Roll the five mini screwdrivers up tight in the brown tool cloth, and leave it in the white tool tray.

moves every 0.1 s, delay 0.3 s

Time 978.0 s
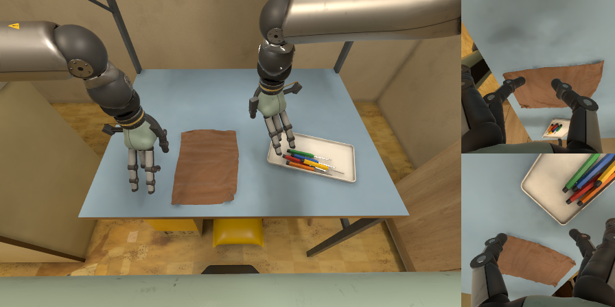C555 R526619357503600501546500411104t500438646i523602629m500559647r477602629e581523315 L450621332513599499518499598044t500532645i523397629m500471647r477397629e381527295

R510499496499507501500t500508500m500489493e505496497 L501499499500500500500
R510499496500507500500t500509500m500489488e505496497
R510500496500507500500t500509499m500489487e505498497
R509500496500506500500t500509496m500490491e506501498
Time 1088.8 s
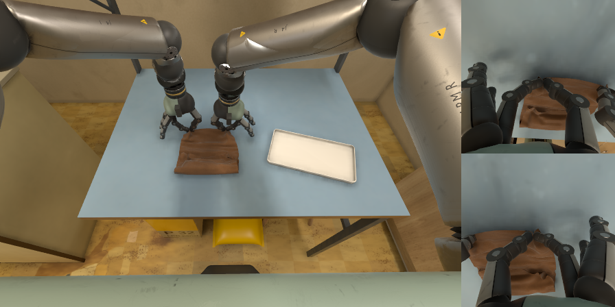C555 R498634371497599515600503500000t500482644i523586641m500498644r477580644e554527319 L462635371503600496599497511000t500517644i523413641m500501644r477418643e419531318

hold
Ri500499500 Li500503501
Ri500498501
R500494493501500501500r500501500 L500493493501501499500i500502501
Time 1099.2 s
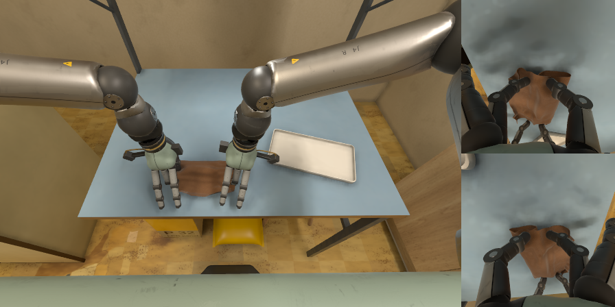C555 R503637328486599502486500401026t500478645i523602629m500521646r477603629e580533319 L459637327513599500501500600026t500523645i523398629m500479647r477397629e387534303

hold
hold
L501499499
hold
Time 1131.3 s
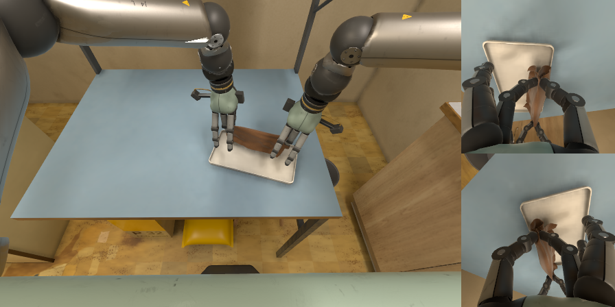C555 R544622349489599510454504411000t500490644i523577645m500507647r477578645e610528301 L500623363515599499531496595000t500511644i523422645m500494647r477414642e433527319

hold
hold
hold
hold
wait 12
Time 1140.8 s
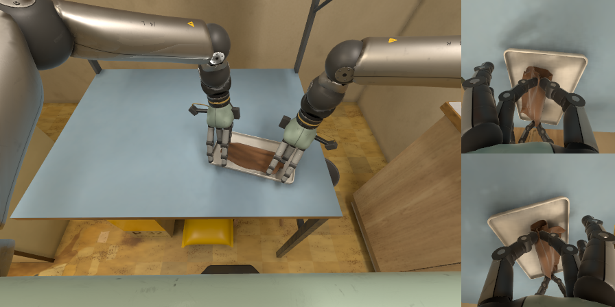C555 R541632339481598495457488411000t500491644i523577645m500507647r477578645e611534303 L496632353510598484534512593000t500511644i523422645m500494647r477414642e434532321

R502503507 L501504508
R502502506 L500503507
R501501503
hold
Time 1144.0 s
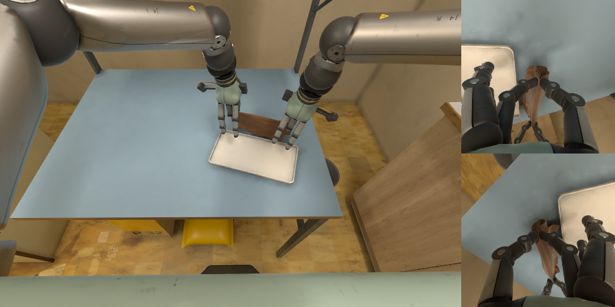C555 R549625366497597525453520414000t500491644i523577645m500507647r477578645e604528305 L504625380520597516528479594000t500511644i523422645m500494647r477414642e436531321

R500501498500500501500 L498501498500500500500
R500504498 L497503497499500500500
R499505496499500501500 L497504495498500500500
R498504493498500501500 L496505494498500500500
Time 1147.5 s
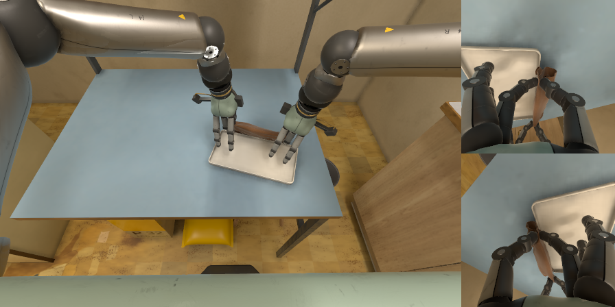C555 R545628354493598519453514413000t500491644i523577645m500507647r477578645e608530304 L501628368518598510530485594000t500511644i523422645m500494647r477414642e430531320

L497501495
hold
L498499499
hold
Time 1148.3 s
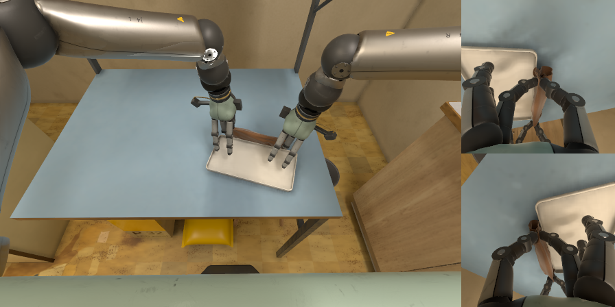C555 R544629351492598517454511412000t500491644i523577645m500507647r477578645e609531303 L500629365517598507530488595000t500511644i523422645m500494647r477414642e429531320

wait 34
R500497497 L499496499500501500500
R500495496500501499500 L499494499
R500494497 L499493498
R500494497 L498494498
R499494496 L497494497
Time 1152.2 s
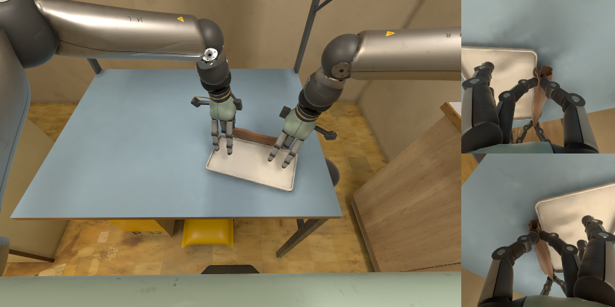C555 R544629351492598517454511412000t500491644i523577645m500507647r477578645e609531303 L500629365517598506531488594000t500511644i523422645m500494647r477414642e429531320

R499495495 L497495496
R498497494 L496496495e500495499
R498498494 L496498495
R498499494 L496499494
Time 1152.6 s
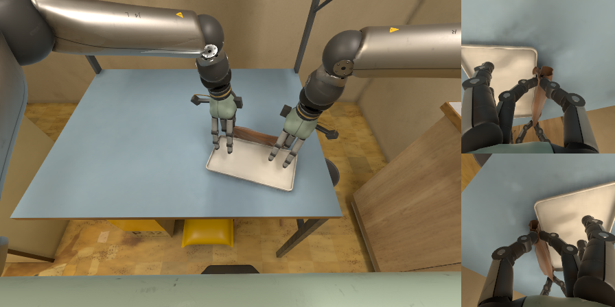C555 R544627350493598517453511413000t500491644i523577645m500507647r477578645e609530303 L500627364518598506531488594000t500511644i523422645m500494647r477414642e429530320

R498500494 L496500494
R499500495 L497499496
hold
hold
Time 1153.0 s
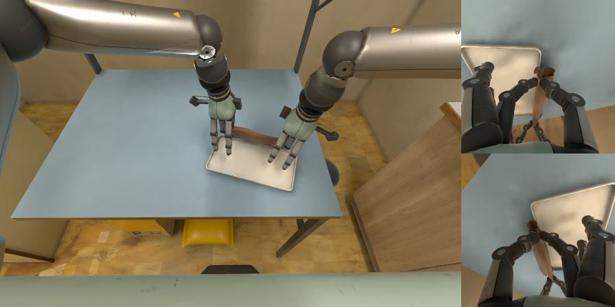C555 R543626349492598517453511412000t500491644i523577645m500507647r477578645e609529303 L499627363517598506531488594000t500511644i523422645m500494647r477414642e428528319

hold
hold
hold
hold
hold
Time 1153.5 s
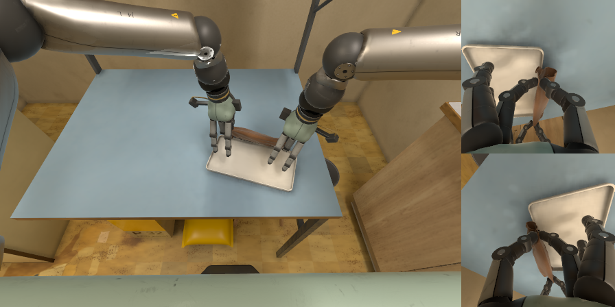C555 R543627347492598517453511413000t500491644i523577645m500507647r477578645e609530303 L499627362518598506531488594000t500511644i523422645m500494647r477414642e427528319

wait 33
R499499498 L498499499
R498500496 L497500497500500501500
R498501494e498498501 L496502494
R498502492 L496503492
R497502492 L496503493
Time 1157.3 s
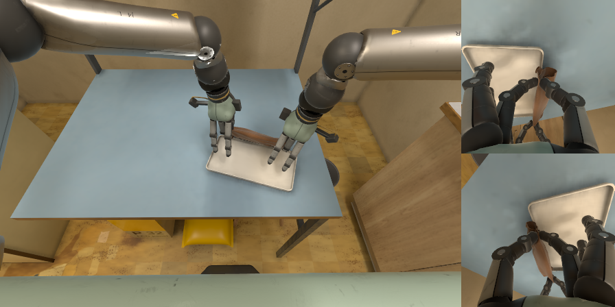C555 R543627347492598517453511413000t500491644i523577645m500507647r477578645e609530303 L499627361517598506531488594000t500511644i523422645m500494647r477414642e427528319

R498504492499499501500 L496503493499500500500
R498504493498499501500 L496504493498500500500
R499505493497500501500 L497505494498500501500
R498505493 L497505494498500501500
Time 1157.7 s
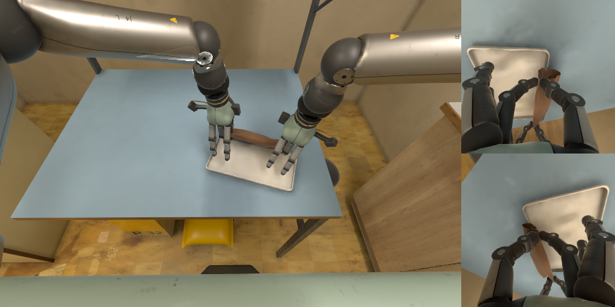C555 R542628345492598517453511412000t500491644i523577645m500507647r477578645e609529303 L498628359517598506531489594000t500511644i523422645m500494647r477414642e426529319

R499506494498500501500 L497505495498500501500
R499505494498499501500 L497505495498500501500
R499503496
hold
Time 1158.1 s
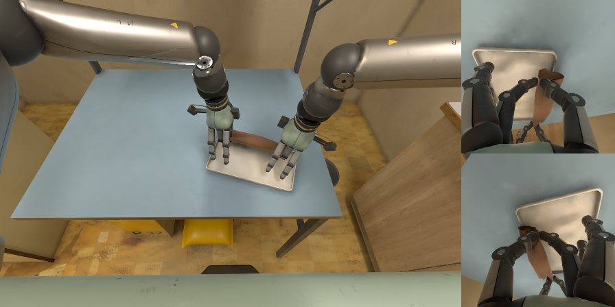C555 R542630343491599514453508412000t500491644i523577645m500507647r477578645e610531303 L497631357516599503532492595000t500511644i523422645m500494647r477414642e426530319

hold
hold
L498499499500500500500
hold
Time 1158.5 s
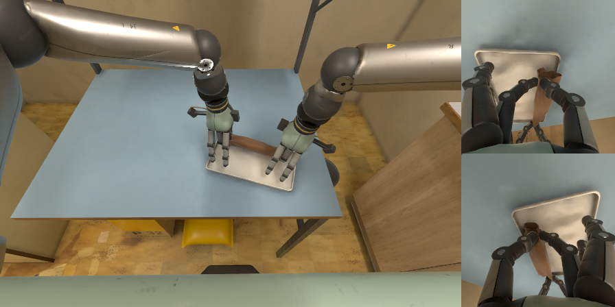C555 R541632341490599512454506411000t500491644i523577645m500507647r477578645e610532303 L497632355515599501532494595000t500511644i523422645m500494647r477414642e426531320

hold
hold
hold
hold
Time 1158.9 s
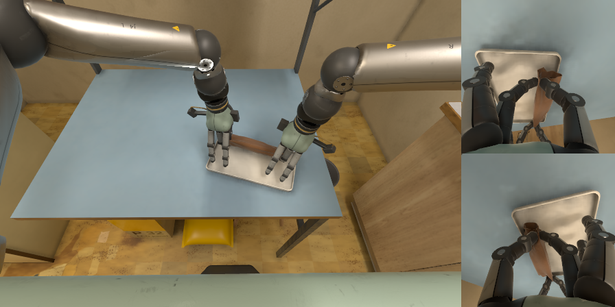C555 R541632341489599512454506411000t500491644i523577645m500507647r477578645e610532303 L497632355515599501532494595000t500511644i523422645m500494647r477414642e426531320

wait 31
R500499499499500500500 L498499500499500500500
R499501498497500501500 L498501498497500501500
R498504496495500502500 L497503497495501501500
R498505495494500503500 L497504496494501502500
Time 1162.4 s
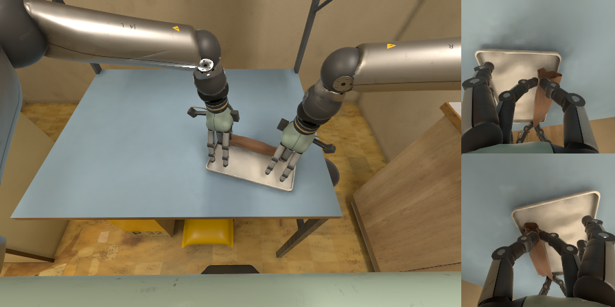C555 R541632341489599512454506411000t500491644i523577645m500507647r477578645e610532303 L497632355515599501532494595000t500511644i523422645m500494647r477414642e426531320

R498503495494499503500 L497503495494501502500
R499502494494499503500 L497502494494501502500
R498502492494499503500 L496502493494501502500
R498501492495499502500 L496501492495501502500
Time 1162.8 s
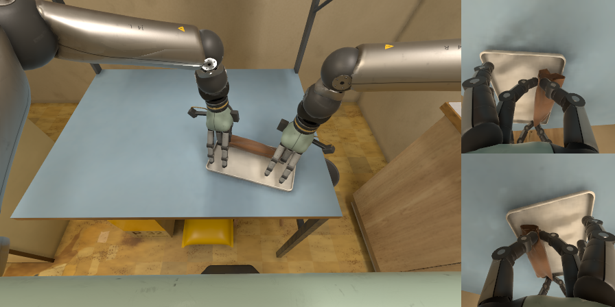C555 R541633340486599504454497411000t500491644i523577645m500507647r477578645e610533303 L496634354513599493533502594000t500511644i523422645m500494647r477414642e429532320

R498501491497500501500 L496500492496500501500
R497500491498500501500 L496500492497500501500
R497500492498500501500 L496500492
R498500495 L497500494
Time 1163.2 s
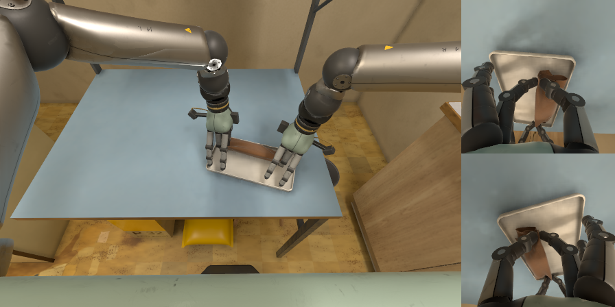C555 R540634337482598497456489411000t500491644i523577645m500507647r477578645e611535303 L495635351510598485534510593000t500511644i523422645m500494647r477414642e432533321

R499500497
hold
hold
hold
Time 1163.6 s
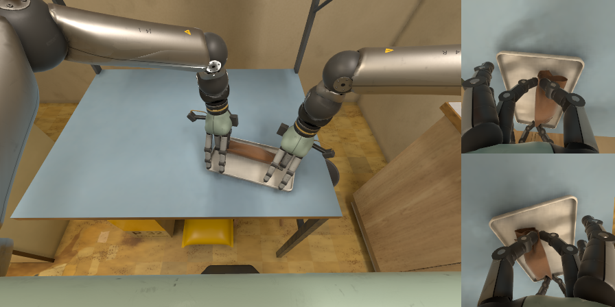C555 R539635335481598495455487411000t500491644i523577645m500507647r477578645e611536303 L495635349510598483534512593000t500511644i523422645m500494647r477414642e431533321

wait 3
R499498496500499500500 L498499497
R498498493 L497498494500500501500
R498498491 L496498492
R498498491 L496498492500500500500
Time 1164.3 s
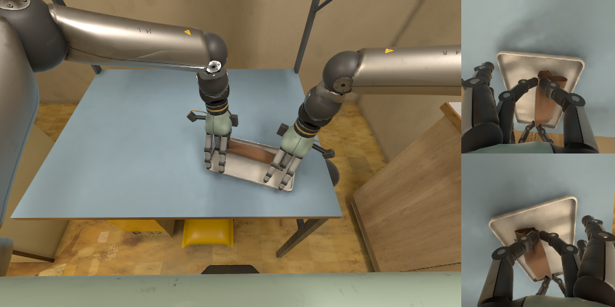C555 R539635335481598495455487411000t500491644i523577645m500507647r477578645e611536303 L495635349510598483534512593000t500511644i523422645m500494647r477414642e431533321

R497498492 L496498492
R497498494 L496498494
R499497496 L497498496
R500497499 L499497499
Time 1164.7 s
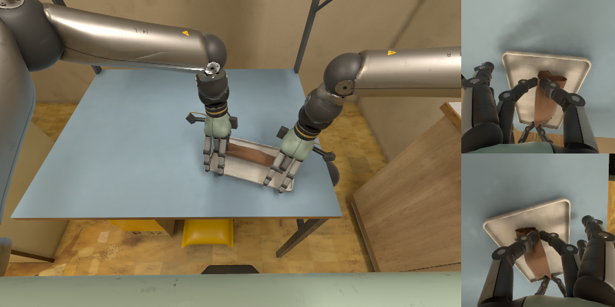C555 R538634332481598495456487411000t500491644i523577645m500507647r477578645e612536302 L494635346509598483534513593000t500511644i523422645m500494647r477414642e430533321

R500497501 L500497501
R500498502 L501497502
R499498501
hold
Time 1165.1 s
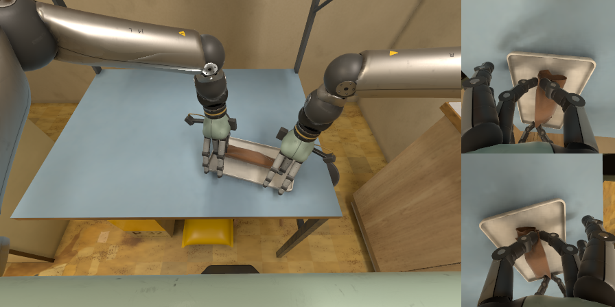C555 R538634331481598495456487411000t500491644i523577645m500507647r477578645e612536302 L494634345509598483534513593000t500511644i523422645m500494647r477414642e429532320

hold
hold
hold
hold
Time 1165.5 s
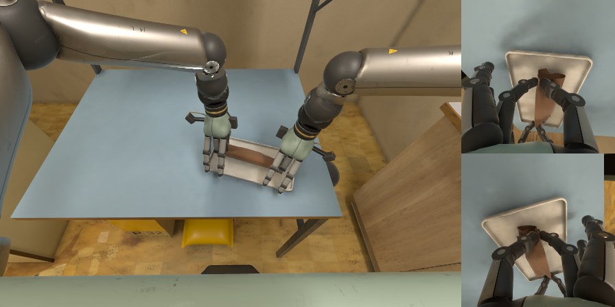C555 R538633332481598495456487411000t500491644i523577645m500507647r477578645e612535302 L494634346509598483534513593000t500511644i523422645m500494647r477414642e429532320

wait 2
Rt500520489i500504498m500467477r500504498 Lt500479488i500497498m500532478r500497498
Rt500506496i500512494m500485490r500514492 Lt500492495i500487493m500513491r500492495
Rt500493501i500521488m500505498r500520488 Lt500505500i500483490m500493499r500486489
Rt500489501i500517489m500510499r500515491 Lt500509501i500480486m500488500
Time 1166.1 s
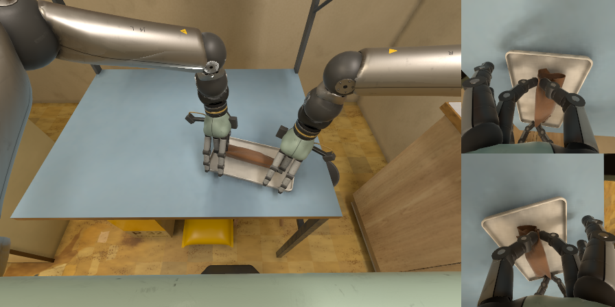C555 R538633332481598495456487411000t500491644i523577645m500507647r477578645e612535302 L494634346509598483534513593000t500511644i523422645m500494647r477414642e429532320

Rt500488502i500513491m500511500r500513491 Lt500511502i500487491m500487501r500490492
Ri500508493r500508493 Lt500508501i500490492m500490501r500494495
Rt500496500m500503500 Lt500503500i500495496m500497500
Rt500499500i500502498
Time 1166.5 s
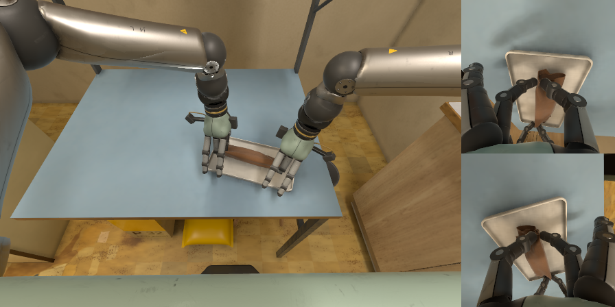C555 R538633332481598495456487411006t500487644i523595636m500511646r477594636e612535302 L494634346509598483534513593006t500513644i523407637m500490646r477403634e429532320

Ri500503497m500499500 Lr500499499
hold
Rt500501500
hold
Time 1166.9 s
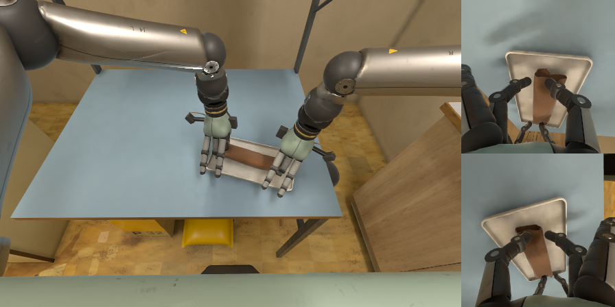C555 R538633332481598495456487411021t500480645i523600632m500519646r477602630e612535302 L494634346509598483534513593022t500520645i523398629m500481646r477399631e429532320

R501497499 L498498499
R503494498e500494498 L496495500
R504492497 L494491500
R505490497 L493490500
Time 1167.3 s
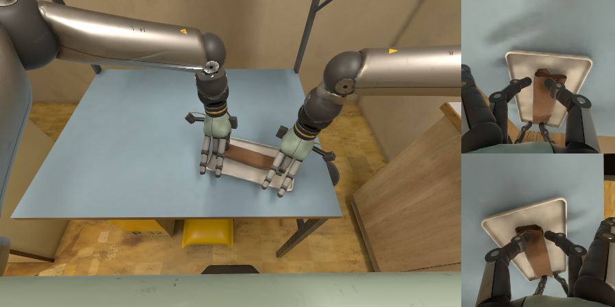C555 R538633332481598495456487411020t500480645i523600631m500518647r477602629e612535302 L494634346509598483534513593021t500520645i523397629m500481646r477399631e429532320

R506487497 L493487501
R506484497 L493484501
R505482497 L493482501
R506482497 L493482501
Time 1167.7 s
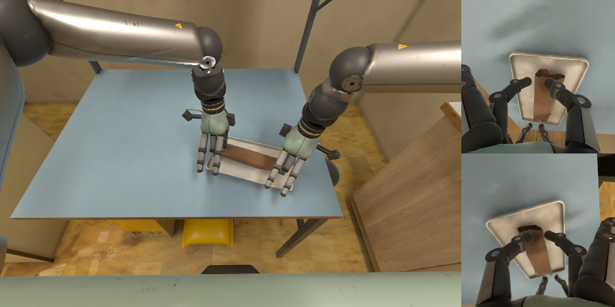C555 R540630331481598495456487411020t500480645i523600631m500518647r477602629e614533300 L492631346509598483534513593021t500520645i523397629m500481646r477399630e427530320

R504487498 L494487501
R501494498 L497495499
hold
hold
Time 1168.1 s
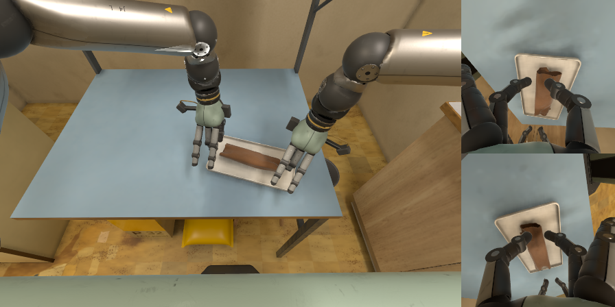C555 R543623330481598495456487411020t500480645i523600631m500518647r477602629e617530296 L489624347509598483534513593021t500520645i523397629m500481646r477399630e425526318

L499499499
hold
hold
L499499499
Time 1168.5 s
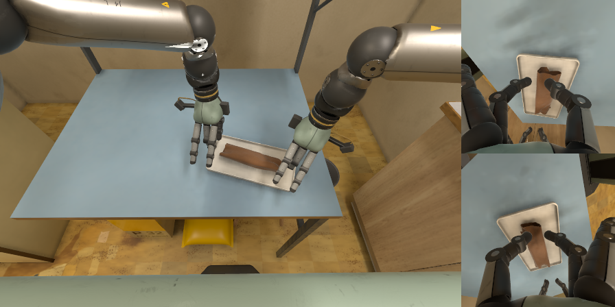C555 R543622330481598495456487411020t500480645i523600631m500518647r477602629e617529296 L489622347509598483534513593021t500520645i523397629m500481646r477399630e424525318

R499499499 L499499499
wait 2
R494497496502492499500t500497500m500503500 L484492501
R489495492503485497500t500494500m500506500 L468486503e481489492
R486494491503482496500t500490500m500509500 L462484504e478487490
R486493492503482496500t500488500m500511500 L462485504
R487494492503482497500t500488500m500512500 L462487502
